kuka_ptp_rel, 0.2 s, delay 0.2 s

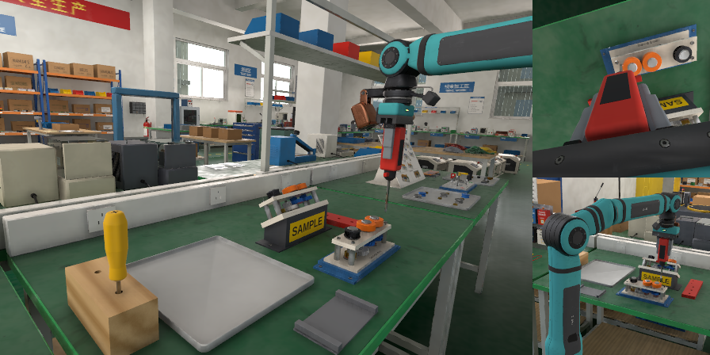R joints 38 -4 93 0 91 -17, 499 -342 260, 0 1 -100, 36 93 1, 42. Camera 500 513 340, 36 -91 -19, -93 -37 4

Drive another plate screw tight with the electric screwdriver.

PTP_REL {A1 0.03, A2 -0.04, A3 0.09, A4 0.01, A5 -0.04, A6 -0.03}
GRIP(31.7)
